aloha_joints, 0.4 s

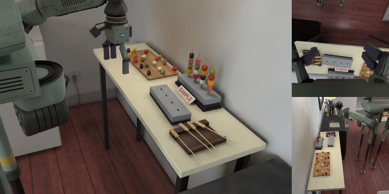R joints -97 108 56 124 55 106 143, 502 153 220, 0 0 -100, 0 100 0, 120. Torso joints 598. Base. Camera 186 -598 598, 42 74 -53, 88 -48 4
[-1.698, 1.890, 0.974, 2.159, 0.954, 1.844, 2.495, 1.00, 0.598, 0.000, 0.000, 0.000]

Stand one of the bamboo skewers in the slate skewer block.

[-1.700, 1.889, 0.973, 2.159, 0.954, 1.844, 2.496, 1.00, 0.598, 0.004, -0.064, -0.006]
